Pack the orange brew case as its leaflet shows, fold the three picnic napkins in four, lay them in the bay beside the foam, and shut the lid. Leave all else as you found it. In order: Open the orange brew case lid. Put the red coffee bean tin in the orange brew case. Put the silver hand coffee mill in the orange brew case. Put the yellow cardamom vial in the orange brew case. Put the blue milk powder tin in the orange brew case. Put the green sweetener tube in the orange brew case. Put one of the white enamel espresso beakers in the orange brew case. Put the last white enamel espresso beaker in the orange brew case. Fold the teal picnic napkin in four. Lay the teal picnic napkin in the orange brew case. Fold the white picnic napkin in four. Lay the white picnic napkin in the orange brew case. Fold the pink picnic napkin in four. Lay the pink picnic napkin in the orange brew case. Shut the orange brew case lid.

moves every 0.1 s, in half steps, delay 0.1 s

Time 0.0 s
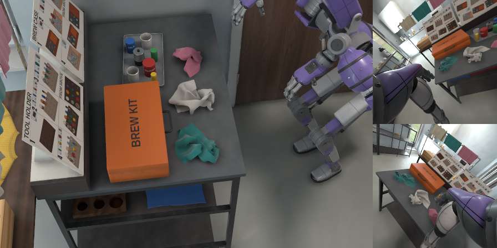C554 R560854635500600500410500457096t515488623i521606624m504606625r487607622e574843711 L602862552500600500590500543096t515512623i521394624m504394625r487393622e670849513

hold
B502501499
B509504496
B518507492
B528511488
B536515484
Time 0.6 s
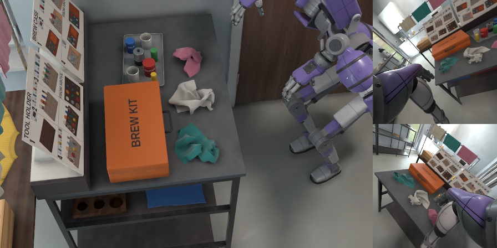C554 R557854633500600500409500459096t515488623i521606624m504606625r487607622e571843708 L597862549500600500591500541096t515512623i521394624m504394625r487393622e663849508

B544518480
B550520477
B556522476
B562524473
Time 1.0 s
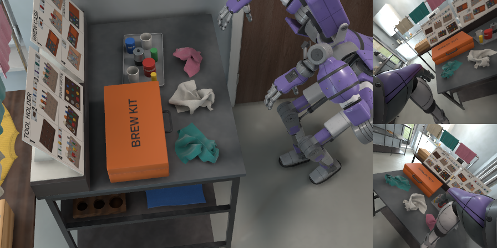C554 R543854626500600500407500464096t515488623i521606624m504606625r487607622e560843699 L578862540500600500593500536096t515512623i521394624m504394625r487393622e639849494

B565525471
B568526470
B567526470
B568526470
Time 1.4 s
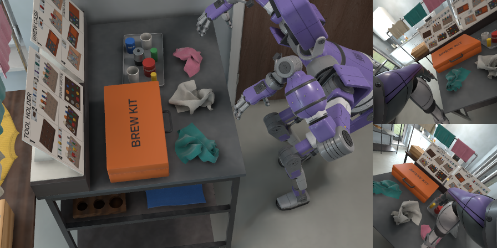C554 R522854616500600500404500472096t515488623i521606624m504606625r487607622e545843688 L549862527500600500596500528096t515512623i521394624m504394625r487393622e606849477

B565525471
B563525472
B557523474
B553521476
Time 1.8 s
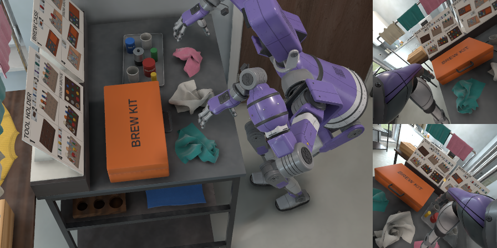C554 R500854609500600500402500480096t515488623i521606624m504606625r487607622e529843678 L520862518500600500598500520096t515512623i521394624m504394625r487393622e574849463

B545518480
B537515484
B529512487
B521509490
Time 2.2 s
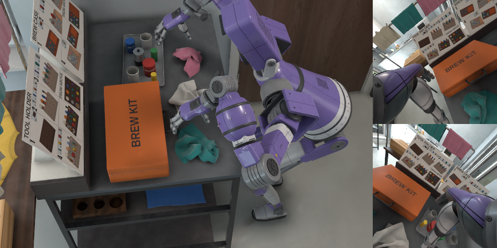C554 R485854605500600500401500486096t515488623i521606624m504606625r487607622e519843673 L500862513500600500599500514096t515512623i521394624m504394625r487393622e552849456

B512505494
hold
hold
hold
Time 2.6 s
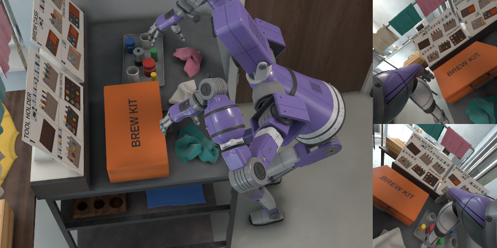C554 R481854604500600500401500487096t515488623i521606624m504606625r487607622e517843672 L495862512500600500599500513096t515512623i521394624m504394625r487393622e548849455

hold
hold
hold
hold
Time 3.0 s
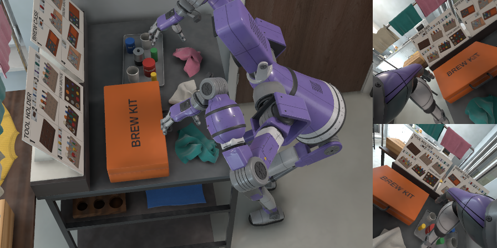C554 R482854604500600500401500487096t515488623i521606624m504606625r487607622e517843672 L495862512500600500599500513096t515512623i521394624m504394625r487393622e549849455

L498508511t500495501i500505501m500505500r500505500
L492518523500500503500t500490501i500510501m500511500r500511500
L490522529t500489501i500512501m500512500r500512500
L490520529500500503500t500487500i500512500m500512500r500512500
L492520529500500503500t500488500i500511500m500512500r500512500
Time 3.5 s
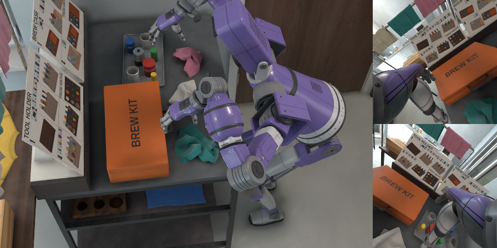C554 R482854604500600500401500487096t515488623i521606624m504606625r487607622e517843672 L493866517499600500599501513078t515500624i521407626m504406625r488406622e545849456

L492522529499500504500t500488500i500511500m500512500r500512500
L492522529t500487500i500512500m500512500r500512500
L491522527500500503500t500488500i500512500m500512500r500512500
L491522527500500503500t500490500i500512500m500512500r500512500
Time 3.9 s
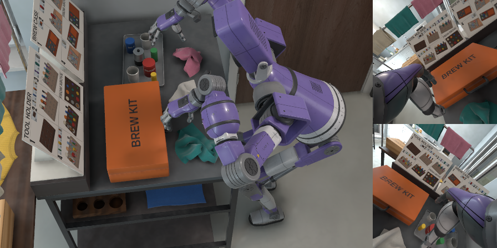C554 R482854604500600500401500487096t515488623i521606624m504606625r487607622e517843672 L492870522497600499599503513052t515487624i521420626m504419625r488419622e540849459

L491520527500500503500t500491500i500512500m500512500r500512500
L492520529500500503500t500491500i500506500m500505500r500505500
L492520529500500503500t500497500i500505500m500505500r500505500
L492522529499500504500t500497500
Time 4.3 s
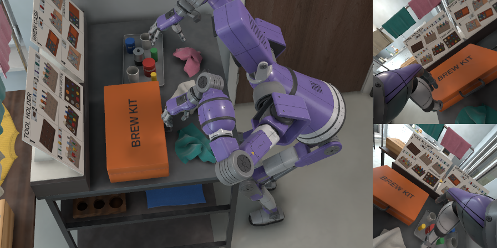C554 R482854604500600500401500487096t515488623i521606624m504606625r487607622e517843672 L490875529494600499599506513028t515475624i521433626m504431625r488431622e536849462

L491520527t500498499i500503499m500502499e481496515
L491520527500500503500t501487497i500508498m500504499e482494516
L491520527502500504500t500499500i500501500m500501500
L492522529t500492498i500504499m500503499
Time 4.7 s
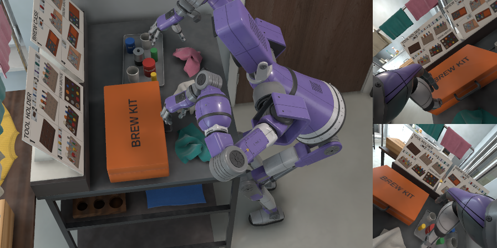C554 R482854604500600500401500487096t515488623i521606624m504606625r487607622e517843672 L488878534492600499599508513017t516469623i521438624m504435625r488434622e531849466

L492522529500500503500t499505502i500496501m500499501
L491520527499500504500
L491520527i500496501m500498501
L492520529500500503500t500502500
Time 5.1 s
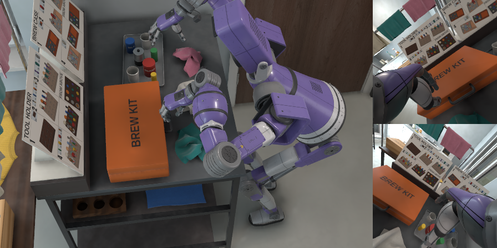C554 R482854604500600500401500487096t515488623i521606624m504606625r487607622e517843672 L486883540490599498599511513022t515472625i521435625m504435626r488434622e526849470

L492522529500500503500
L492522529500500503500
L491522527500500503500
L491520527499500504500
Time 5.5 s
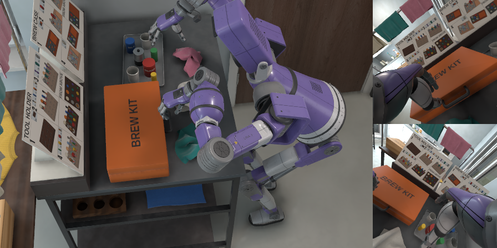C554 R482854604500600500401500487096t515488623i521606624m504606625r487607622e517843672 L484887546488599498598512513023t515472624i521435625m504434625r488434622e521850475

L492522526
L498524523500500506500
L502526516500502506500
L506528511500502506500
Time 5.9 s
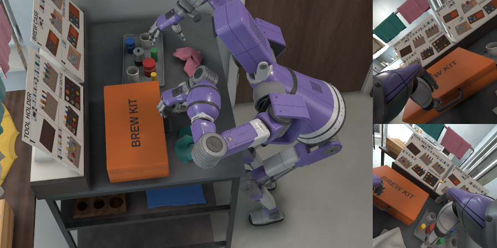C554 R481854604500600500401500487096t515488623i521606624m504606625r487607622e517843672 L483892550485599498598515513023t515472624i521435625m504434625r488434622e517852479

L507528510500500506500e492504512
L507528510499500507500
L506526508499500507500
L504518507
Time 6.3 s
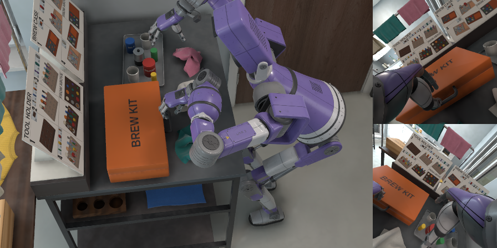C554 R482854604500600500401500487096t515488623i521606624m504606625r487607622e517843672 L484897552480598497597520512023t515472624i521435625m504434625r488434622e515854481

hold
hold
hold
L499512499
L497524500
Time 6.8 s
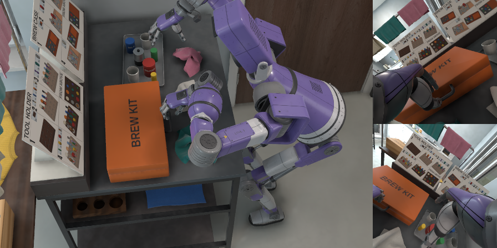C554 R482854604500600500401500487096t515488623i521606624m504606625r487607622e517843672 L485899553479598497597521512023t515472624i521435625m504434625r488434622e515855482

L497532500
L497532500
L497526500
L497522500
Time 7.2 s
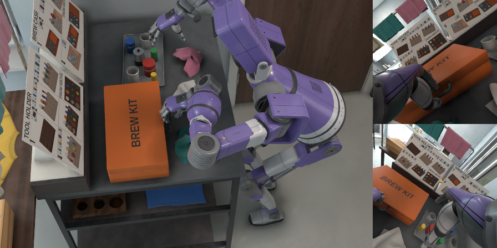C554 R482854604500600500401500487096t515488623i521606624m504606625r487607622e517843672 L484905553480598497597521512023t515472624i521435625m504434625r488434622e513859482

L497520500
L499522499
L499522499t500495500i500505500m500503501r500505500
L499522499m500503501
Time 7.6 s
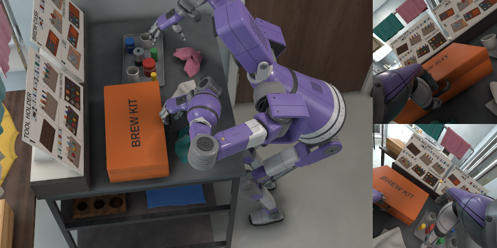C554 R482854604500600500401500487096t515488623i521606624m504606625r487607622e517843672 L484907553477597497596523513023t515472624i521435625m504435624r488434622e513860482

Li500505500r500505500
L499522499501500493500t500496500i500505500m500504501r500505500
Lt500496500i500505500r500505500
L501522499t500496500i500506500r500505500
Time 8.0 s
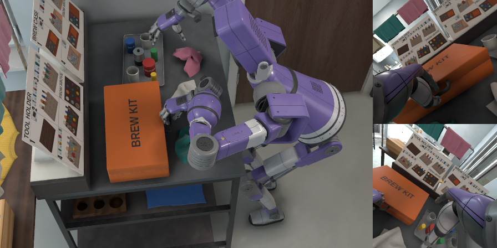C554 R482854604500600500401500487096t515488623i521606624m504606625r487607622e517843672 L483907553476597497596524513012t515466624i521442626m504437625r488441622e513860483

Lt500496500i500506500m500505500r500505500
Lt500496500i500506500r500505500
Lt500496500i500501499r500505500
Lt500496500m500506500
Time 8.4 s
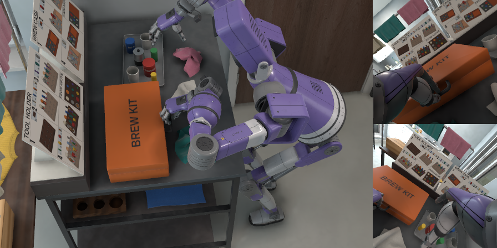C554 R482854604500600500401500487096t515488623i521606624m504606625r487607622e517843672 L483907553476597497596524513004t515462624i521445627m504441625r488446622e513860482

Lt500501500m500504501r500501499
Lt500499499i500503499m500499500r500503499
Lt501493497i500507498m500501498r501504498
Lm500501499r501503499
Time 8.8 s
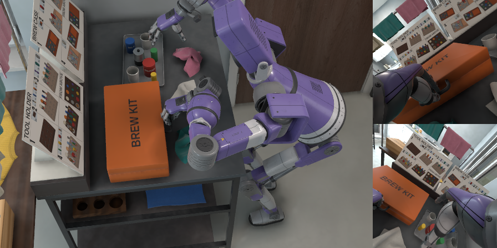C554 R482854604500600500401500487096t515488623i521606624m504606625r487607622e517843672 L483908553478597497597523513003t515462624i521444625m504444625r487446622e513860482

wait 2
Lt500497499i499503499r500502499
Lt500501500i499500500m500500499r499500500
Li500499500m500499499r500499500
Lt500502500i501498500m500498500r500498500
Lt500502500i501498500m500497500r500497500
Lt500503500i500498499m500496500r500497500
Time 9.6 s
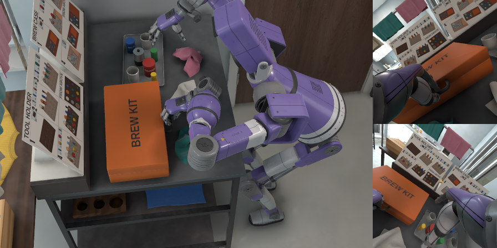C554 R482854604500600500401500487096t515488623i521606624m504606625r487607622e517843672 L483908553478597497597522513006t515462624i522441626m504443624r487444622e513861482

Lt500509500i500492499m500489501r500488500
Li499491499m500487502r500488500
Lt500507500i499492499m500486502r501489499
Li499498500m500486503r500497499
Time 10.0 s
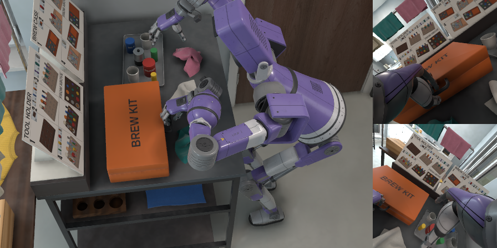C554 R482854604500600500401500487096t515488623i521606624m504606625r487607622e517843672 L484908553478597497597522513019t515470624i522433625m504439623r487433622e513861482

Li500501501m500485504r500501500
Li500502501m500484504
Lm500483504
Li500501500m500482505
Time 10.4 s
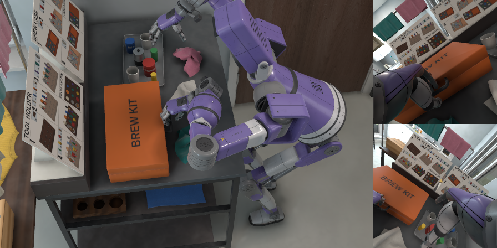C554 R482854604500600500401500487096t515488623i521606624m504606625r487607622e517843672 L485909553478597497597522513022t515472624i521433626m504438623r487433622e513861483

Lm500481505
L492510500500500503500i500502499m500492503r500504500
L493508502498498514500t501494499i500505499m500496502r500506500e492500514
L496508504496496521500m500497501r500505500e487490529
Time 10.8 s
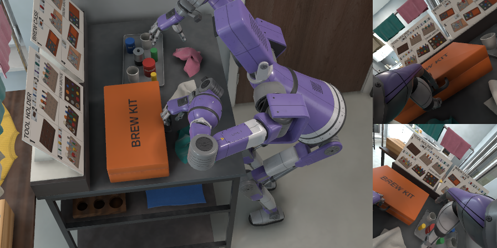C554 R482854604500600500401500487096t515488623i521606624m504606625r487607622e517843672 L484909553473596496595528514020t515471624i521435625m504438623r487436622e512861484

L500506508497496524500e484478537
L502506510497496527500e482474546
L499508510495496528500t499504502i500498501m500497503r500496500e480476550
L497510509495496528500i500497501e479480557
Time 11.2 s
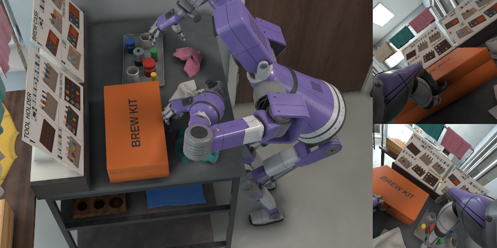C554 R482854604500600500401500487096t515488623i521606624m504606625r487607622e517843672 L484910555455589492588546516016t516467623i521437625m504436624r487437622e508856493

L497512509495496528500t499504501m500498502r500496499e481470570
L497510506496496521500i500499500r500499500e490464570
L494506503e497474538
L494502500499500501500r500501500e500490508
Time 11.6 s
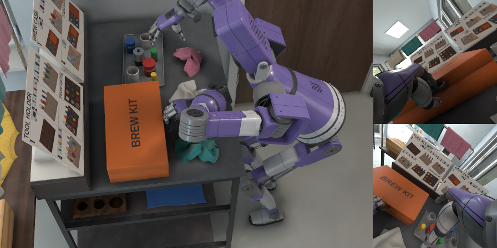C554 R482854604500600500401500487096t515488623i521606624m504606625r487607622e517843672 L483911556442581489579559516021t515471624i521435626m504436626r487434622e506851505

L496502499
L496504499m500496501
hold
Lm500495501
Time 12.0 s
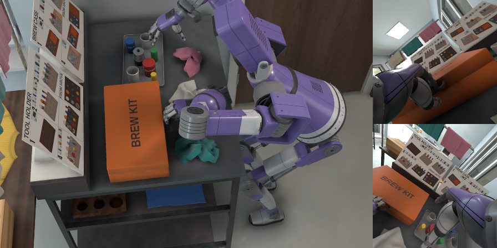C554 R482854604500600500401500487096t515488623i521606624m504606625r487607622e517842673 L483911556442581488579559516020t515471624i521435626m504437625r487435621e506851505

L497502500m500494501
hold
Lt500495500i500506500m500503501r500505500
L496498499500500500500m500503501
Li500506500m500504501r500505500
Lt500496500i500506500m500505500r500505500
Lt500496500i500506500m500505500r500505500
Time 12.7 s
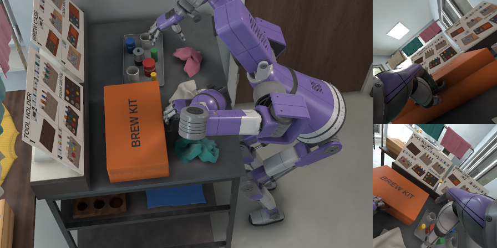C554 R481854604500600500401500487096t515488623i521606624m504606625r487607622e517842673 L482911555442580488579559516010t515466624i521442626m504442626r487440622e506851505

Lt500496500i500506500m500506500r501500500
Lt500496500i500506499m500506499r500499500
L501500501t500496500i500502499m500501499
Lt500495500
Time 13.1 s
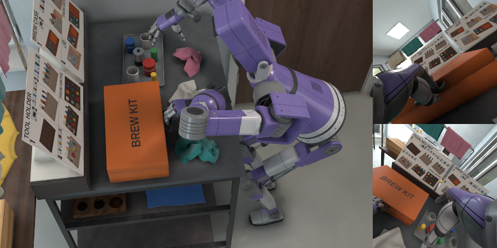C554 R481854604500600500401500487096t515488623i521606624m504606625r487607622e517842673 L482911555442581488579559516002t515462624i521446626m504446626r488440622e506850505

Lt500497499i499505499m500503499r500501499
Lt501491496i499509497m500506498r500502499
L500494500t502485494i499513495m500508497r501503499
L500486500t502484494i499513495
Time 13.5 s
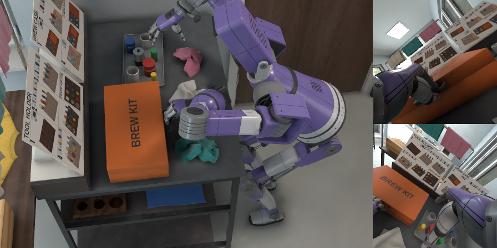C554 R481854604500600500401500487096t515488623i521606624m504606625r487607622e517842673 L482911555442581488579559516000t515460624i521447626m504447626r487441621e506850505

L500476500m501506497
L500470500500502500500
L497464500
L494454500500502500500e519464480
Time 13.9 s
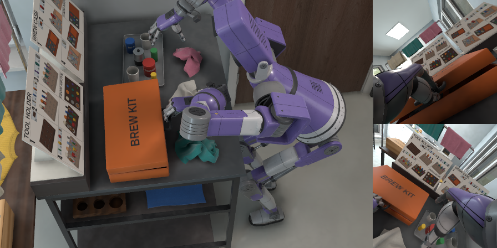C554 R481854604500600500401500487096t515488623i521606624m504606625r487607622e517842673 L481906555442581489579559515000t515460624i521447626m504448625r488442621e508847502

L489444500500502500500e525458474
L484440499500504500500e530458471
L480434498e533458465
L474432498500504500500e534464466
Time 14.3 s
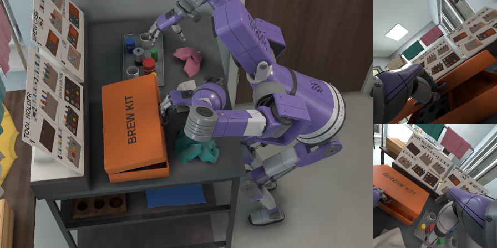C554 R481854604500600500401500487096t515488623i521606624m504606625r487607622e517843672 L478894555442581490580559514000t515459624i521447626m504449625r488442621e513839496

L467430497e534468463
L465428497501504501500e527488459
L462434497500504503500i499512495m500503499e513514460
L459438494499504504500e506524464
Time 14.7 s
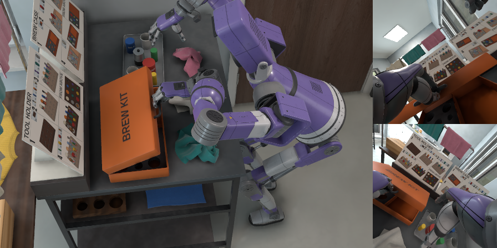C554 R481854604500600500401500487096t515488623i521606624m504606625r487607622e517843672 L470881554442581491580559512000t515459624i521447626m504449625r488443621e518836488

L453440494499504507500e503522476
L450444495500502508500e499522480
L460456496499502507500e500514489
L480476498
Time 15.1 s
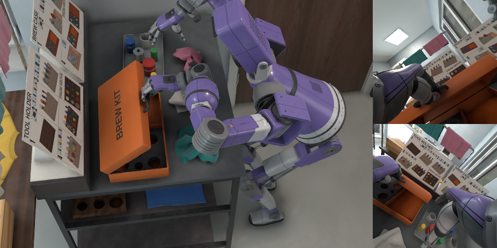C554 R481854604500600500401500487096t515488623i521606624m504606625r487607622e517843672 L460870553439579492578562510000t515458624i522448626m504450625r488443621e519840484

hold
hold
hold
L479478499502500504500
L455460496500500506500e492518500
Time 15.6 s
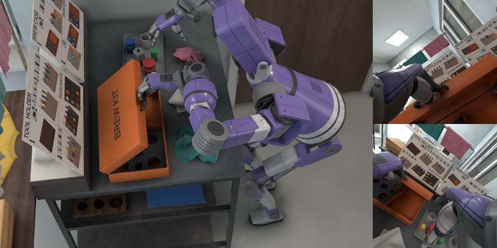C554 R481854604500600500401500487096t515488623i521606624m504606625r487607622e517843672 L459869552438578492578562510000t515458624i522448626m504450625r488443621e519841484

L442456495499500507500
L440460493499500507500
L438462494499502510500i498512495m500503498
L433466492499502510500
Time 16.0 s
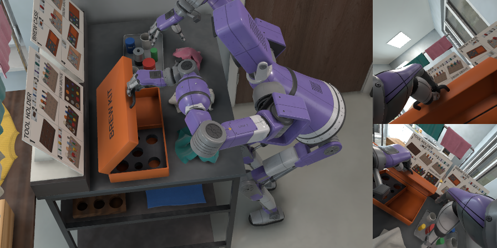C554 R481854604500600500401500487096t515488623i521606624m504606625r487607622e517843672 L447861551435576491575565510000t515458623i522448626m504451625r488443621e517843484

L433468492500500508500e492502512
L430472492500500508500e491500516
L430478492500500508500e489502517
L430482492500500508500e488508516
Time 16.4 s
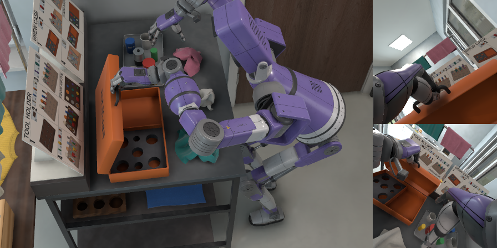C554 R481854604500600500401500487096t515488623i521606624m504606625r487607622e517843672 L432855549431572491572569509000t515458623i521449625m504451624r488443621e515844487

L433488492499500507500e485512519
L436492492499502507500e484514520
L443496493499502507500e485514519
L447498495499500507500e488510519
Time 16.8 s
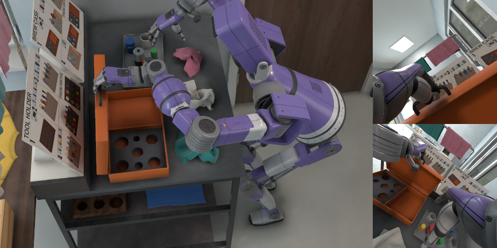C554 R481854604500600500401500487096t515488623i521606624m504606625r487607622e517843672 L418854547429569491569572509000t515458623i521449625m504451624r488443621e512847491

L457500496499500507500e488508519
L467502497e492510512
L482500499e495506509
Le497500506
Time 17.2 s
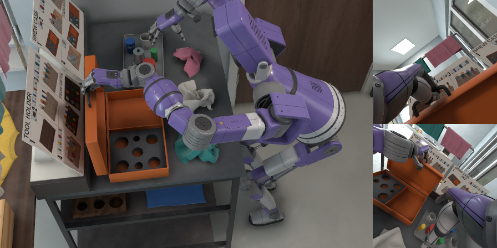C554 R481854604500600500401500487096t515488623i521606624m504606625r487607622e517843672 L410854546426567490566574508000t515458623i521449625m504451624r488443621e510848495

hold
hold
L500500500t501493498i499506498m500501500
Lt500499500i500501500m500501500
Lt500501500i500499500m500499500r500499500
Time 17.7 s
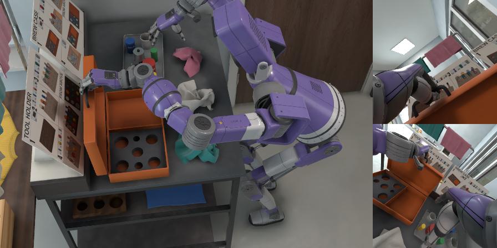C554 R482854604500600500401500487096t515488623i521606624m504606625r487607622e517843672 L409854546426567490566575508000t515460624i521448626m504451624r488442621e510848495

Lt500501500i500499500m500498500r500498500
Lt500502500i500498500m500497500r500497500
Lt500502500i500497500m500496500r500496500
Lt500510500i500489500m500489501r500491500
Lt500515500i500484500m500487500r500486501
Lm500486501
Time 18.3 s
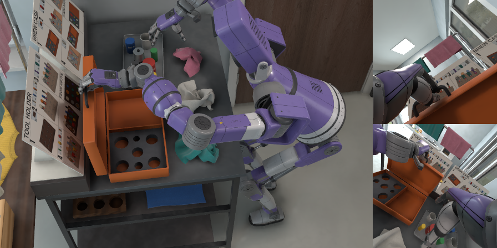C554 R482854604500600500401500487096t515488623i521606624m504606625r487607622e517843672 L409854546426567490566575508009t515465624i521441626m504443624r488436621e510848495

Lt500510501m500490501r499494500
Lt500509501r499500500
Lt500510501m500497500r500503500
Lt500511502
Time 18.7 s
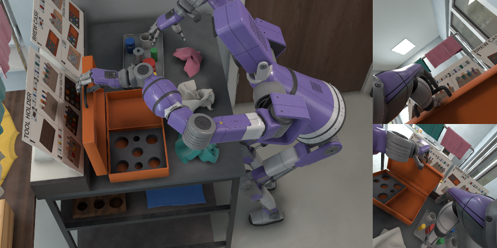C554 R482854604500600500401500487096t515488623i521606624m504606625r487607622e517843672 L409854546426566490566575508025t515470623i521430626m504431625r487427622e510848495

Lt500512502m500499500
Lt500513502
Lt500513502
Lt500514502
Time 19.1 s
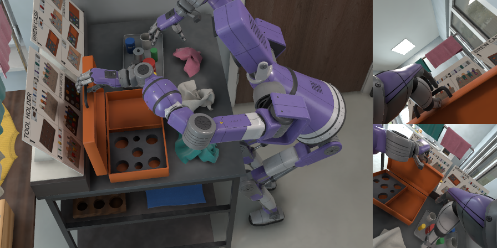C554 R482854604500600500401500487096t515488623i521606624m504606625r487607622e517843672 L410853546426566490566575508028t515473624i521430626m504430625r488430622e510848495

Lt500514502
Lt500515502
hold
Ri501500500r500492501 Lt500516501
Ri502500500m501500500r500462496
Rm502500500r502437471 Lt500517501
Ri502500500m502500500r502445450
